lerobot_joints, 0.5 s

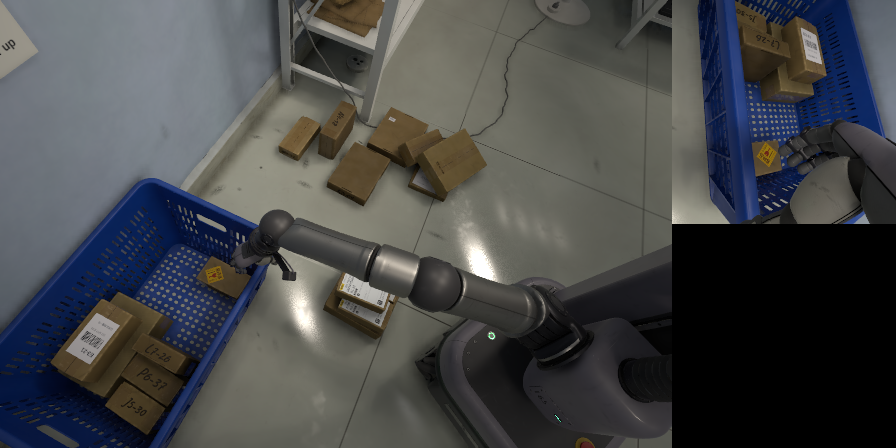R joints 127 31 -52 52 41 -54 -45, 464 -595 317, -24 2 -97, 89 -40 -23, 64, tips 12 1 105, 18 77 105, 3 77 106, -10 78 103. Torso joints 71. Base. Camera 536 -306 1104, -33 -32 -89, -82 57 10
{"j1.pos": 126.6, "j2.pos": 31.1, "j3.pos": -51.5, "j4.pos": 51.5, "j5.pos": 40.7, "j6.pos": -53.5, "j7.pos": -45.1, "grip.pos": 79, "thumb_x.pos": 12.5, "thumb_y.pos": 0.9, "thumb_z.pos": 104.7, "index_x.pos": 17.6, "index_y.pos": 77.3, "index_z.pos": 105.4, "middle_x.pos": 3.1, "middle_y.pos": 77.3, "middle_z.pos": 105.6, "ring_x.pos": -10.2, "ring_y.pos": 78.4, "ring_z.pos": 102.5, "t1.pos": 70.6, "forward.pos": 0.0, "left.pos": 0.0, "turn_left.pos": 0.0}

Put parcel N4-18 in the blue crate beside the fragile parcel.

{"j1.pos": 126.6, "j2.pos": 30.9, "j3.pos": -51.5, "j4.pos": 51.6, "j5.pos": 40.7, "j6.pos": -53.4, "j7.pos": -45.1, "grip.pos": 79, "thumb_x.pos": 13.0, "thumb_y.pos": 0.2, "thumb_z.pos": 104.6, "index_x.pos": 17.7, "index_y.pos": 77.5, "index_z.pos": 105.4, "middle_x.pos": 3.2, "middle_y.pos": 77.5, "middle_z.pos": 105.7, "ring_x.pos": -10.2, "ring_y.pos": 78.6, "ring_z.pos": 102.5, "t1.pos": 70.6, "forward.pos": -96.0, "left.pos": -30.9, "turn_left.pos": -10.0}
